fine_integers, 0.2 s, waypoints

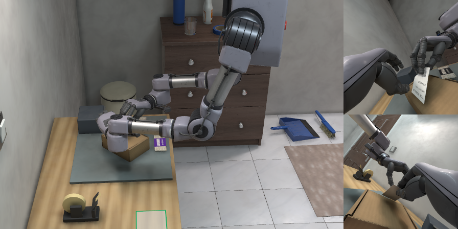R 493 22 131, 40 67 -62, 39 49 78, 0, tips 15 42 124, 21 52 126, 5 54 125, -11 48 121, -28 49 109. L 538 62 144, 24 -64 -73, -49 57 -66, 50, tips 15 -15 125, 23 -79 125, 5 -80 125, -14 -80 121, -35 -80 110. Base. Camera -39 1642 1261, 17 -83 -54, -98 -21 0
49263,2198,13137,8156,25401,12541,0,1451,4178,12387,2082,5190,12564,500,5428,12476,-1086,4813,12125,-2841,4870,10888,53815,6231,14376,-8787,27500,-11344,4972,1478,-1462,12460,2340,-7908,12514,500,-7959,12529,-1371,-7974,12143,-3499,-8008,10964,0,0,0

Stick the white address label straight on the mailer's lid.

49073,1728,11734,8504,25262,12462,46,1671,5236,12018,1999,4446,12285,500,5147,12374,-1112,4745,12074,-2825,4868,10888,53549,5561,13477,-8785,27493,-11351,5004,1484,-1433,12462,2314,-7927,12515,500,-7963,12525,-1345,-7984,12141,-3538,-8015,10963,-9,-6,1
